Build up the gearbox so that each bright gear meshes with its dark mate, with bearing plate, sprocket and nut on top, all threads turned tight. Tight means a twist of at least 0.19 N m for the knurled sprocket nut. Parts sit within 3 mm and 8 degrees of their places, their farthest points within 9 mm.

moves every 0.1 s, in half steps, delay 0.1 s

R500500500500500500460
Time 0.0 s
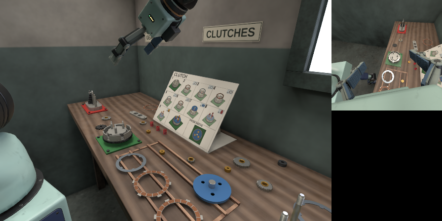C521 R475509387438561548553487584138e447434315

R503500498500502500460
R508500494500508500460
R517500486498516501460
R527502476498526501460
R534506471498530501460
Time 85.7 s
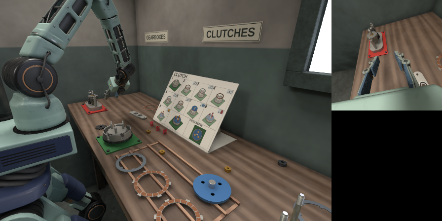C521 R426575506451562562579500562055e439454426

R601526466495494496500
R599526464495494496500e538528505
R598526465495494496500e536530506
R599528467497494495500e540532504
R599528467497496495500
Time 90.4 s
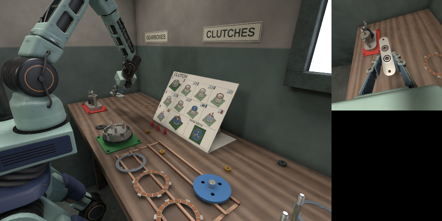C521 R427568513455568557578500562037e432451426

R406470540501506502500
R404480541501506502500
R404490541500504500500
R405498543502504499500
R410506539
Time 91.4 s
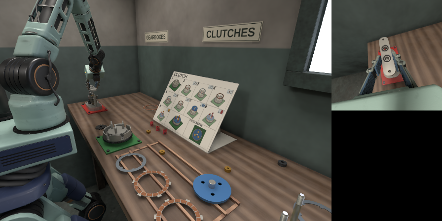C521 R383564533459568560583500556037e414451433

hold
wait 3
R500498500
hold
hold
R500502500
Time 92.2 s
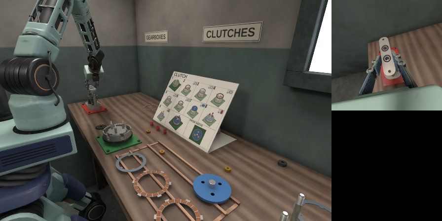C521 R382564534459568560582500557037e414451433

R502506499
R500510497
R500510497
R500510497
R500510500
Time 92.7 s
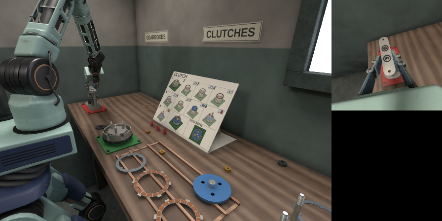C521 R382566533459568561582500557037e414452434

R500510500
R500510500
R502510499
R500510500
R500512500
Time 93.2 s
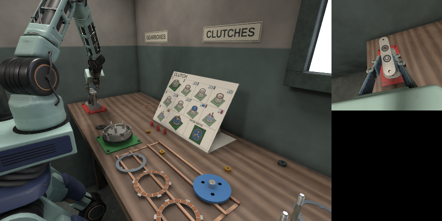C521 R382569533459568561582500557037e415453436

R500512500
R500512500
R500512500
R500512500
R500512500
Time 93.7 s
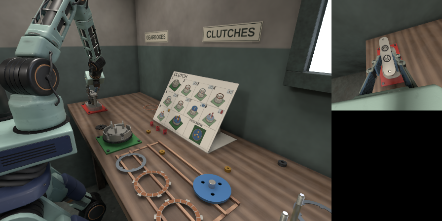C521 R382572533459568561582499557037e415455437

R500512500
R500514500497500500500
R500518500
R500524500
R500528500
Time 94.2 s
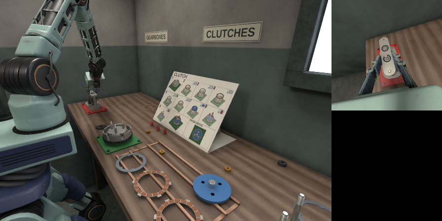C521 R382573533458567561582500557037e415456439

R500534500
R500536500
hold
hold
R500524500
R500514500495500496512
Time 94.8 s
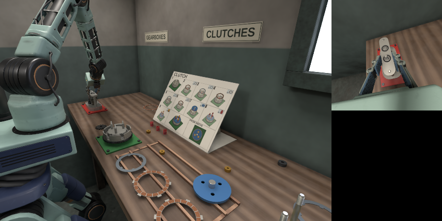C521 R382573533457566562582500557037e415457439

R500506500
R498494501498500497500
hold
hold
hold
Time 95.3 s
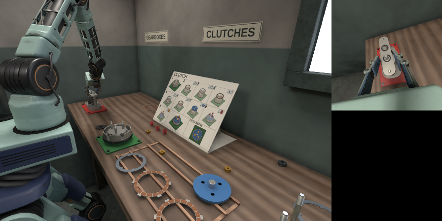C521 R382573533459568560582500557049e415456438

R506486491
R513472481
R525454465
R533444450500498500524
R542454431500494500500
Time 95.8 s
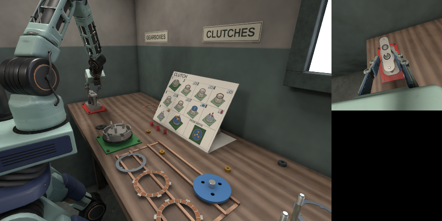C521 R386566528459568560582500557050e416448428

R545480419498488501500
R551500410498486501500
R553512406500484500500
R552522404500484500500
R552530404498484501500
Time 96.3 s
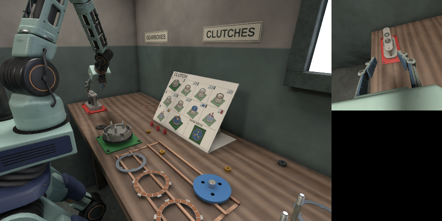C521 R398562507453568556577499564074e420443418

R551534405498484501500
R550536408498484501500
R550540408497484500500
R552542407499486498500e539516507
R550548408500486500500
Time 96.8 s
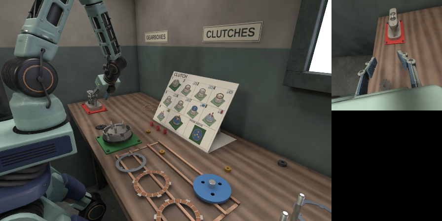C521 R412571481446568549567500574073e429444415

R546550416498486501500
R543554423497486500500
R535552436499488498500
R517548458500492500500
R502544482
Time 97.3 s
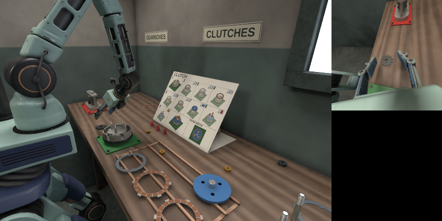C521 R423584459441568543558499582073e444452418

R493530497497498500500
R492516503
R495506503
R498502501
hold
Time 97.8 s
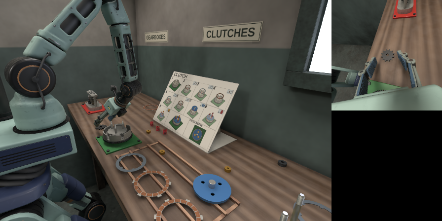C521 R423591457440568541556500583074e449457422

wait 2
R490508507
R479516515
R474522518
R476524517502500499500
R483522510
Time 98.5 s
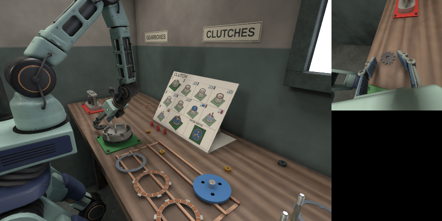C521 R418595461439568541556500583073e450461426

R493516505
R498508501
R500504500
hold
hold
